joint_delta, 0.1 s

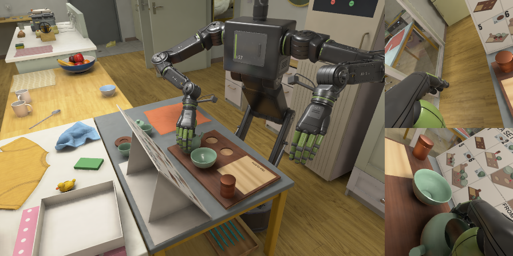R joints 65 35 -91 107 27 -55 62, 489 -41 812, 11 5 -99, 88 46 12, 90, tips 14 -6 125, 21 99 125, 3 99 125, -12 94 122, -27 95 107. L joints 73 79 -68 105 71 -63 30, 498 405 977, 0 -1 -100, -100 -1 0, 96, tips 15 12 123, 21 -104 125, 4 -106 126, -12 -107 122, -28 -104 102. Torso joints 404. Base. Camera 1184 562 1444, -65 -55 -52, -63 78 -3

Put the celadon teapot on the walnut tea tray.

R517486495479551489475485t500528502i499483502m500491500r501497500l500501499 Lt500500500i500498500m500500500r500501500l500501500 B500500500
